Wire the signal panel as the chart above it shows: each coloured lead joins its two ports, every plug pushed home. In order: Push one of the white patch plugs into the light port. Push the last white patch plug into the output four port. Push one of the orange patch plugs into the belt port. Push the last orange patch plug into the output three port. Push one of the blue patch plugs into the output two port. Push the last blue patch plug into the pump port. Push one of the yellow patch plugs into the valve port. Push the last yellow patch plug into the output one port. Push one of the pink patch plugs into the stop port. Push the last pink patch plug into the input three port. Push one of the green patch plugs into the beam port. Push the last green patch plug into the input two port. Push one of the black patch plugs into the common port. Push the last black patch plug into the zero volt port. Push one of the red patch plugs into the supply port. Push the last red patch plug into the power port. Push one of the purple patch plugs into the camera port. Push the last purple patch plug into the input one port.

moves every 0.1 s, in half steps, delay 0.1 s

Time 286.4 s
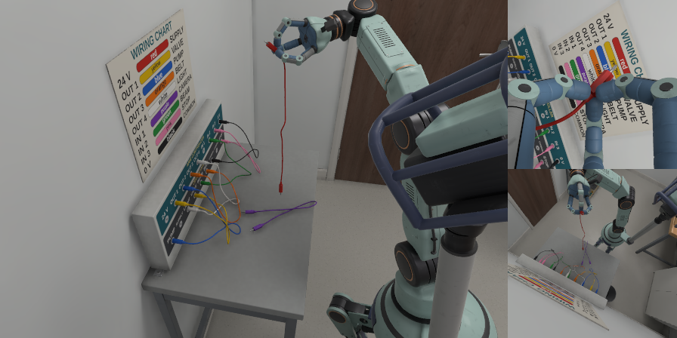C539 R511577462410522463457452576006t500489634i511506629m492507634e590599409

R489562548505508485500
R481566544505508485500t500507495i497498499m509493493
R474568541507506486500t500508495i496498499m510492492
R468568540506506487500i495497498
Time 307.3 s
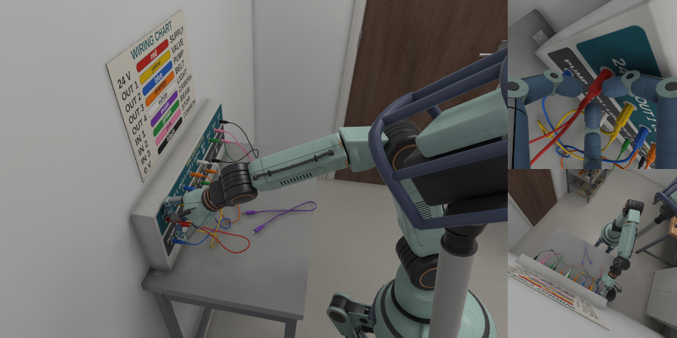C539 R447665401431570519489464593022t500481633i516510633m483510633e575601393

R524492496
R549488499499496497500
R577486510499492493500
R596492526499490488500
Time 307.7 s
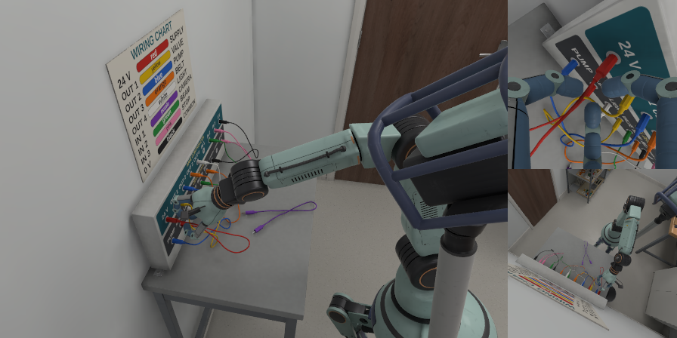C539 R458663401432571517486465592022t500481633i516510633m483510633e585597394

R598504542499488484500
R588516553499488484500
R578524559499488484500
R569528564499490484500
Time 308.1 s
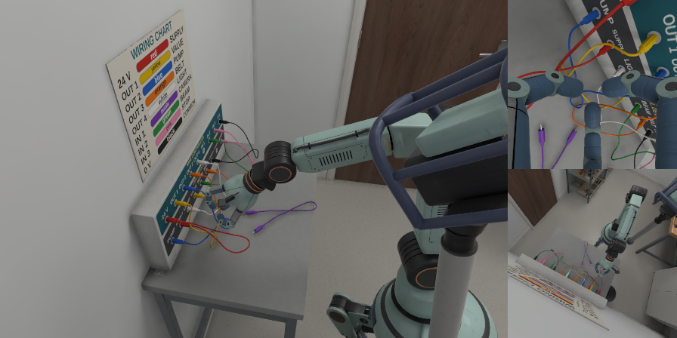C539 R477666411438578510474468591022t500481633i516510633m483510633e599594393

R566532567498490486500
R562536569500488487500
R563542578501486483500
R561548582500486480500
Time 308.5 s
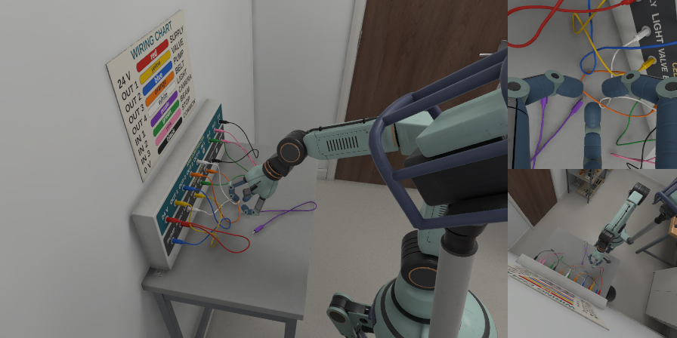C539 R492674427446584504462472588022t500481633i516510633m483510633e601594390

R557556585499486479500
R547560578499484479500
R529558560500486482500
R515546538500490487500
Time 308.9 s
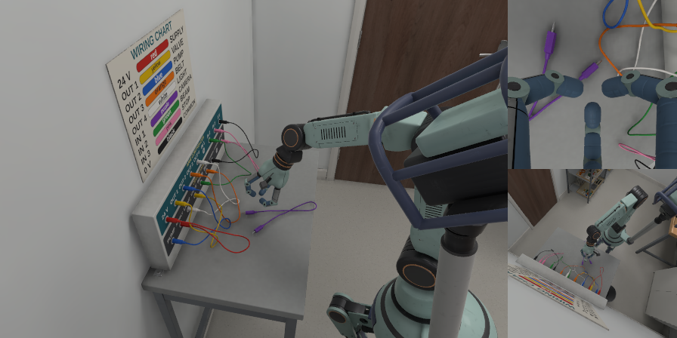C539 R502686443458591497449479584022t500481633i516510633m483510633e592596394

R506524516502494492500
hold
R500500500
hold
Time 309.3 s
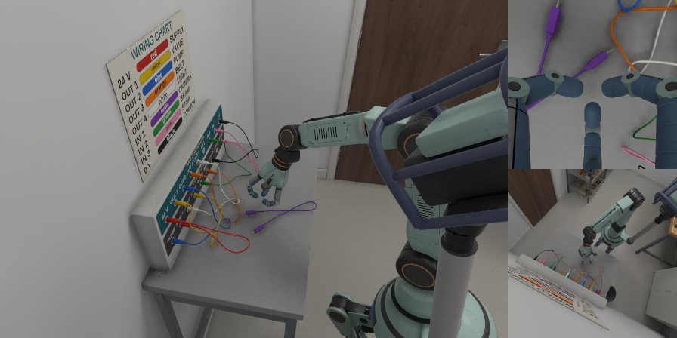C539 R503689445461592496446481582022t500481633i516510633m483510633e589597396

R496512500
R486536498500502500500
R477554498
R475556497
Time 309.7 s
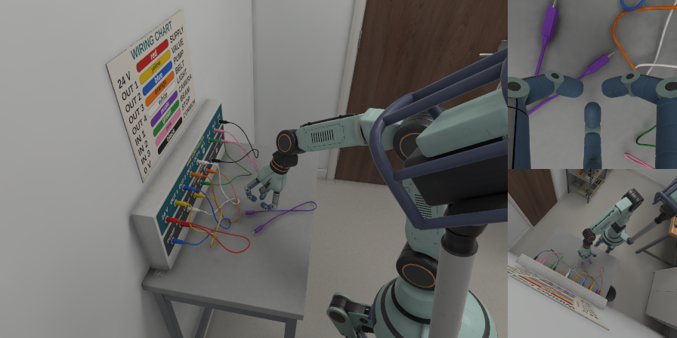C539 R500696444461592497447481583022t500481633i516510633m483510633e585598399

R481546498
R487532498
R492526498
R496524500
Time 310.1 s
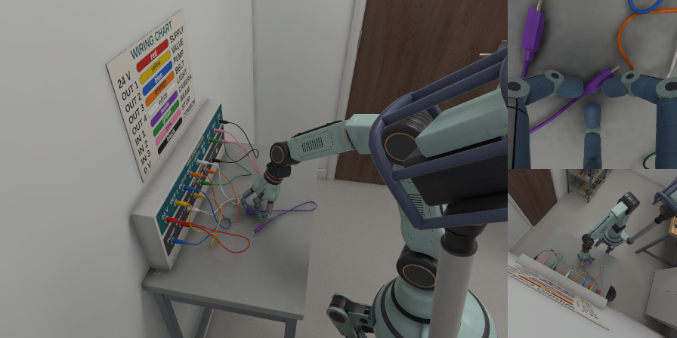C539 R497704444461592497447481583022t500481633i516510633m483510633e581600402

R499520502t500505500i495497500m505497500
R500516500i497498501m504497500
Rt500504500m504497500
R501516498t500504500m504497500
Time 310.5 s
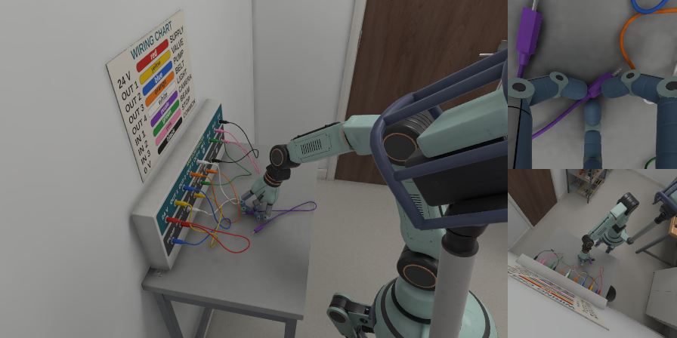C539 R496705444460592497447480582015t500486632i516509631m488507632e580600403

Rt500504500m504497500
Rt500498500i501501502m504497500
R500514500t500500499i500500501m501499499
R500510500t500503498i496498499m504497496
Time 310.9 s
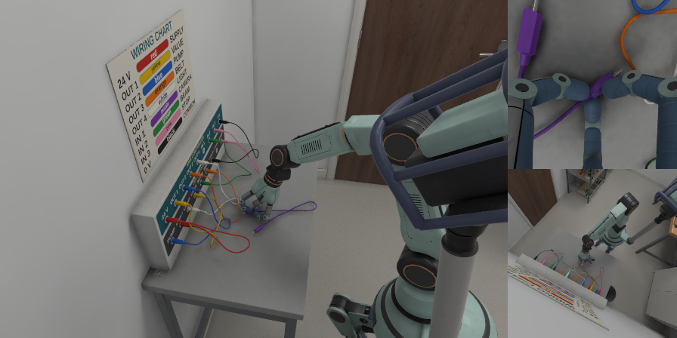C539 R497705444460592497447480583013t500487632i517510630m491506633e580600403

R498506499t500505497i493496498m506496495
R498500499t500506497i492496497m507495494
R498490499i492496498
R502480501i496498500m508494494
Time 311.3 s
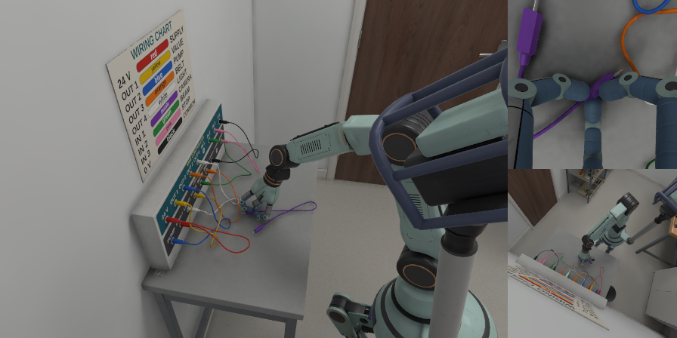C539 R496704444461592497447481583008t500489632i512507628m491507632e580600402

R508466502t500503498i502501503m505495495
R515448501m505494495
R515450501t500504498i499500501m506495495
R509472500
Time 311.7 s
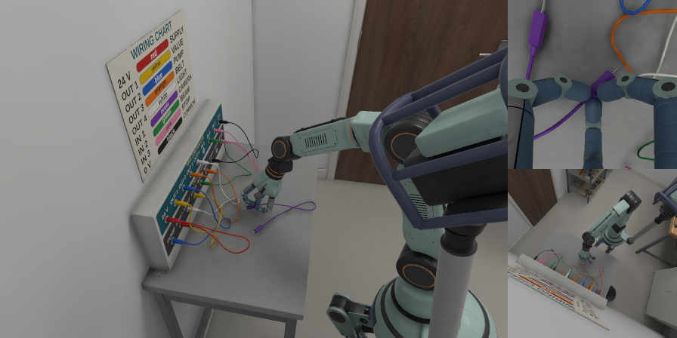C539 R499695444461592497447480583008t500489632i513507630m491506633e585598399

hold
hold
hold
R503464512495504502500
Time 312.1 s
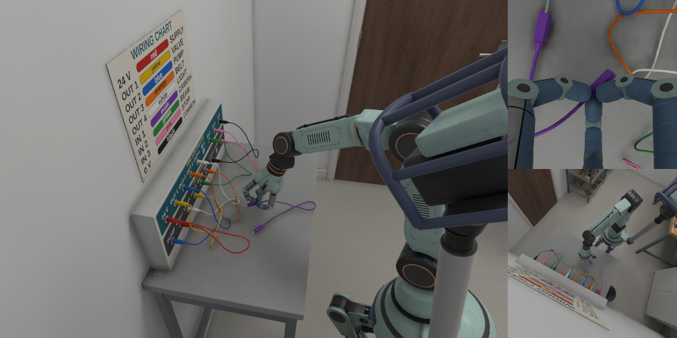C539 R499694444461592497447481583006t500490632i511507629m492506632e586598399

R508426530489508504500
R515418562483514508500
R518428593477518511500t500505498i498498499m506495495
R513454617476520513500i497498499m507494495
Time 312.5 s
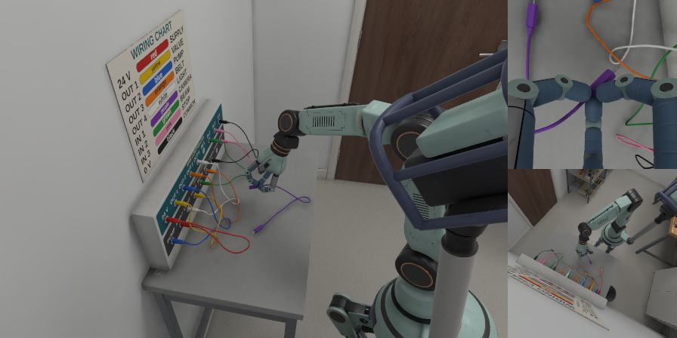C539 R502678457455589490457489589005t500490632i511507629m492506632e586598401

R505484626477520511500t500506497i496498498m508494494
R490510628477518511500t500506496m509493493
R474528625477518511500t500506496i498498499
R452544615479518512500t500506496
